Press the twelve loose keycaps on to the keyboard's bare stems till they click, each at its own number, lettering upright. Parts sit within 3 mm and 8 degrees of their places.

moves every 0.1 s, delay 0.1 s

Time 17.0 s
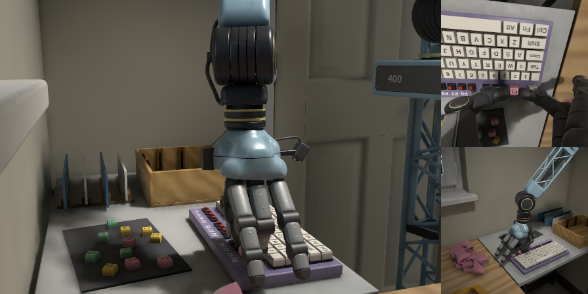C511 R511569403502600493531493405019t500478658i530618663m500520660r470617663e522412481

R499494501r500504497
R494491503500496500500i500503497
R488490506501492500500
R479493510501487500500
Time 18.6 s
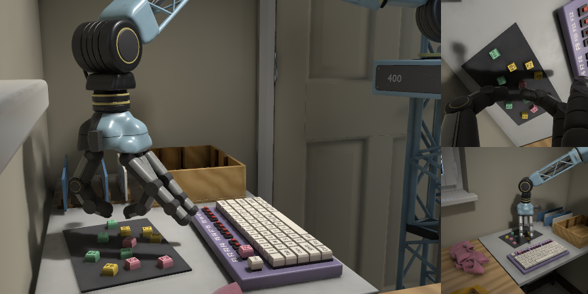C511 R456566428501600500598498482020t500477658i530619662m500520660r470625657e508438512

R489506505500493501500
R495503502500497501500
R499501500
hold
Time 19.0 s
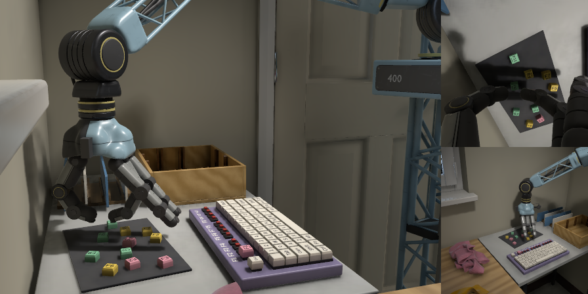C511 R450569430500600500600500495020t500477658i530619662m500520660r470625657e507442514

hold
R501502499
R501504497
R501507497
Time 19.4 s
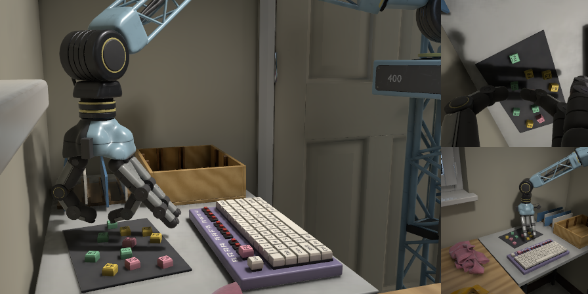C511 R450569430500600500600500495020t500477658i530619662m500520660r470625657e507442513

R501509497
R501511499
R500510500
R500508500
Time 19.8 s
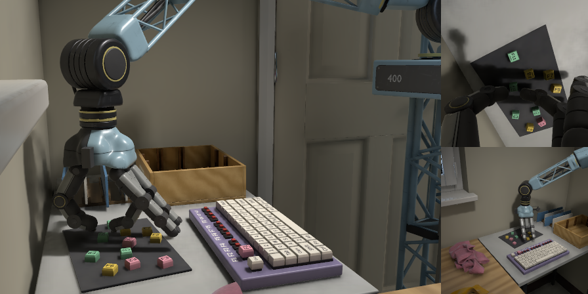C511 R451573429500600500600500495020t500477658i530619662m500520660r470625657e506444512

R500505500
hold
hold
hold
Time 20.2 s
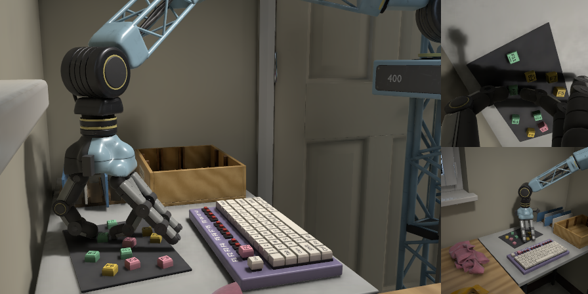C511 R451575429500600500600500495020t500477658i530619662m500520660r470625657e506446511

Rt500504500m500496500
Rt500505500m500495500
Rt500505500m500495500
Rt500504500m500495500
Rt500504500m500495500
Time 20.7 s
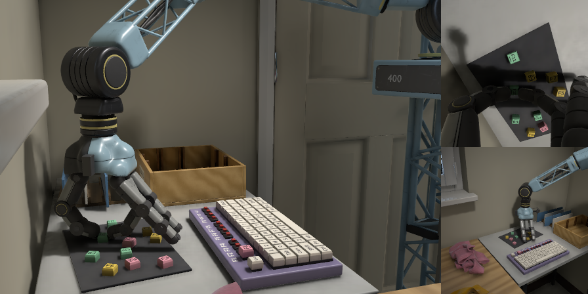C511 R451575429500600500600500495011t500481658i530619662m500516660r470625657e506446511

Rt500499499m500499499
Rt500501498i500505496m500496497r500499501
Rt500503497i500501499m500493495r500495505
Rt500505497i500496503m500492496r500491508
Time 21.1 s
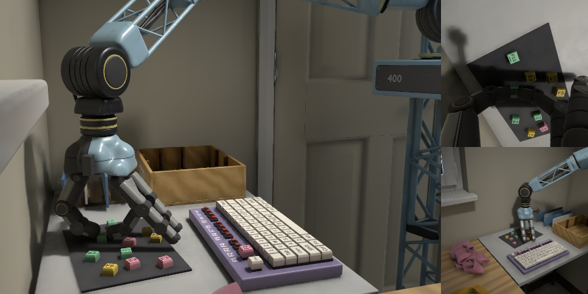C511 R451575429500600500600500495010t500481658i530620661m500515660r470624657e506446511

Ri500492506r500491507
R500498500t500506497i500493505m500491496r500492506
R500494500i500496503r500492506
R501487500500501500500r500492505
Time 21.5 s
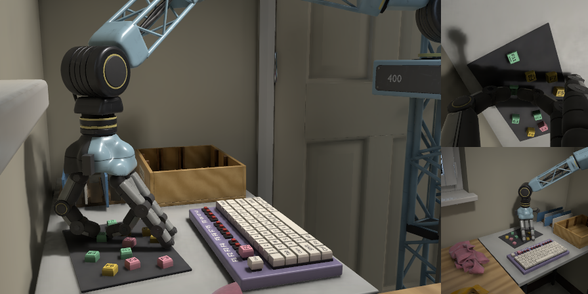C511 R451575429500600500600500495010t500481658i530608670m500515660r470614666e506445511

R502479501500504500500i500501499r500492505e504487506
R504475503500509500500r500493504
R507476505500515500500r500493504
R512482507500523500500i500497502r500493504
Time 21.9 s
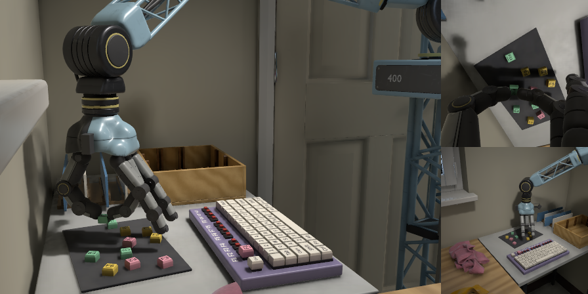C511 R452566430499600500599501485010t500481658i530608670m500515660r470605671e508440513

R515489509500531500500i500495503r500494503
R518495511500536500500e509476500
R519498512501538500500i500498501r500497501e509478499
R521499513501539500500i500498501r500497501
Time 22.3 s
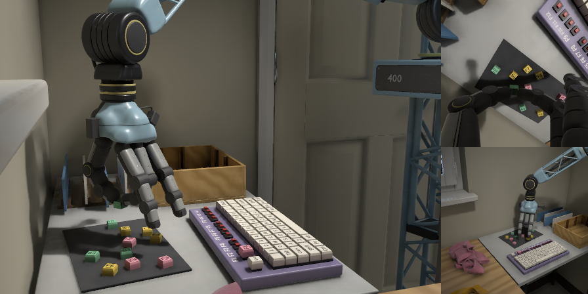C511 R459562434499600500581501441010t500481658i530604673m500515660r470598675e512428514

R522500515501539500500
R524500515501540500500i500498501r500497501
R525499516501541500500e513475493
R525499516501542500500
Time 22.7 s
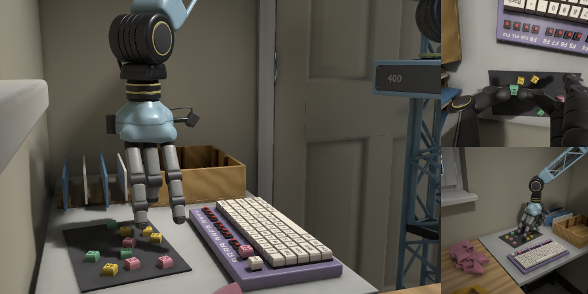C511 R469562441499600503532503405010t500481658i530602673m500515660r470595676e517417511

R525500517500543500500i500498501
R526500516500543499500
R526499517501544499500
R525499517501546499500e513481489
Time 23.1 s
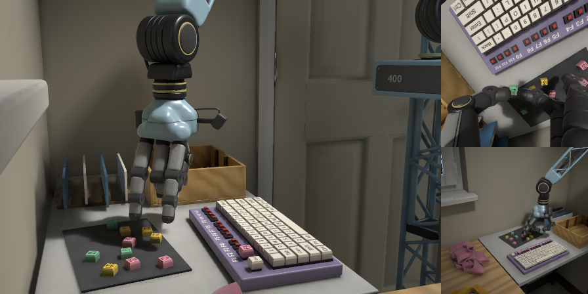C511 R480562448501600503468503405010t500481658i530601674m500515660r470594676e523406507

R524500515501544499500
R521500514500541498500
R517500511500535498500i500498501
R513502509500528499500
